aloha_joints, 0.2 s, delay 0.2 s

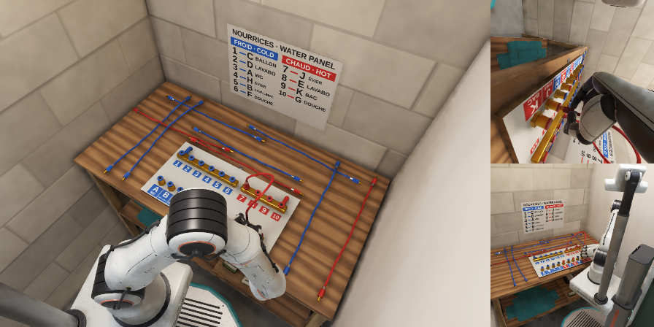R joints 73 32 133 -89 -86 -34, 395 -236 85, 88 -8 -47, 7 100 -4, 1, tips 24 51 155, 25 81 158, 10 64 89, -14 60 80, -31 59 72. Torso joints 589. Base. Camera -95 -352 1124, 58 14 -80, 24 -97 0
[1.268, 0.555, 2.324, -1.545, -1.498, -0.597, 0.01, 0.024, 0.051, 0.155, 0.025, 0.081, 0.158, 0.010, 0.064, 0.089, -0.014, 0.060, 0.080, -0.031, 0.059, 0.072, 0.589, 0.000, 0.000, 0.000]

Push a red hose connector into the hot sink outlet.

[1.280, 0.652, 2.266, -1.522, -1.568, -0.535, 0.00, 0.027, 0.073, 0.142, 0.031, 0.058, 0.143, 0.010, 0.064, 0.089, -0.015, 0.060, 0.080, -0.031, 0.059, 0.072, 0.588, 0.000, 0.000, 0.000]
